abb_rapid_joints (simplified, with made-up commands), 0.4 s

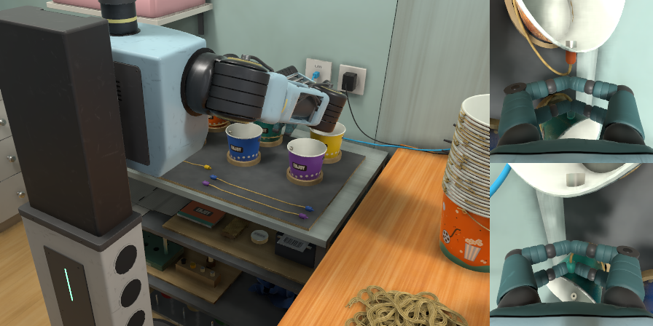R joints 66 17 -78 63 -130 57 50, 661 -68 70, 49 14 -86, -87 1 -50, 0, tips 19 -5 107, 19 5 106, -19 11 108, -19 -11 109. L joints 62 15 -73 66 -148 72 55, 654 99 78, 52 12 -85, 85 -1 52, 0, tips 19 3 109, 19 -7 110, -19 -6 108, -19 5 108. Torso joints 646. Base. Camera -578 -630 707, 75 44 -50, 51 -86 1
T_ROB_R: MoveAbsJ [65.7,17.5,-78.5,63.4,-130.0,56.8,49.8], v10, fine, tool0;
T_ROB_R: g_MoveTo 0.0;
T_ROB_R: Set_thumb [18.6,-5.4,106.7];
T_ROB_R: Set_index [18.6,4.9,106.4];
T_ROB_R: Set_middle [-18.6,10.9,108.2];
T_ROB_R: Set_ring [-18.6,-11.2,108.5];
T_ROB_L: MoveAbsJ [62.1,15.0,-72.9,66.1,-147.6,72.1,54.5], v10, fine, tool0;
T_ROB_L: g_MoveTo 0.0;
T_ROB_L: Set_thumb [18.6,3.0,108.8];
T_ROB_L: Set_index [18.6,-6.6,110.5];
T_ROB_L: Set_middle [-18.6,-6.1,108.0];
T_ROB_L: Set_ring [-18.6,5.3,108.1];
Set_torso [645.9];
Set_base [0.0,0.0,0.0];

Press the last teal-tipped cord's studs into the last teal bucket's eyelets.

T_ROB_R: MoveAbsJ [65.9,16.0,-78.7,62.4,-130.4,57.0,50.3], v20, fine, tool0;
T_ROB_R: Set_thumb [18.6,0.3,101.8];
T_ROB_R: Set_index [18.6,-4.7,98.9];
T_ROB_R: Set_middle [-18.6,-2.2,97.7];
T_ROB_R: Set_ring [-18.6,2.8,97.8];
T_ROB_L: MoveAbsJ [62.5,12.9,-73.2,64.5,-147.9,72.3,55.0], v30, fine, tool0;
T_ROB_L: Set_thumb [18.6,-5.5,101.9];
T_ROB_L: Set_index [18.6,9.1,96.7];
T_ROB_L: Set_middle [-18.6,5.9,97.8];
T_ROB_L: Set_ring [-18.6,-6.3,97.9];
Set_base [0.0,0.1,0.0];
